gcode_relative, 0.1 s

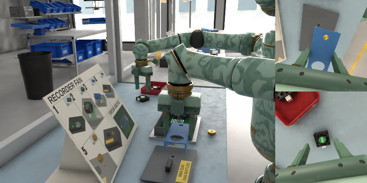R 626 -332 946, -1 1 -100, -79 62 1, 68. L 442 299 1004, 1 -1 -100, -99 16 -1, 57. Camera 449 990 1350, 14 -94 -30, -99 -14 -3

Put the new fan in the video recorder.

T1 G91 G1 X0.0 Y2.3 Z-6.9
T2 G91 G1 X0.0 Y-0.1 Z0.0 A0.0 B0.0 C0.0 S51.3
